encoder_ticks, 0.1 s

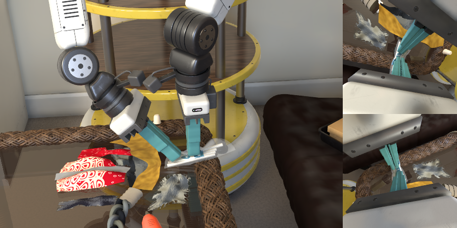R joints 9 97 0 61 62 38 34, 656 -5 26, 11 66 -74, 99 -17 0, 0. L joints 14 100 41 59 104 -52 -40, 651 37 33, -7 0 -100, -99 -9 7, 2. Camera 1622 -21 681, -86 2 -50, 4 100 -4
2149,3152,2047,2741,2758,2482,2438,0,2211,3187,2510,2721,3235,1459,1590,2

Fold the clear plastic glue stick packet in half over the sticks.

2149,3152,2046,2741,2757,2482,2439,0,2213,3188,2511,2720,3236,1459,1588,4
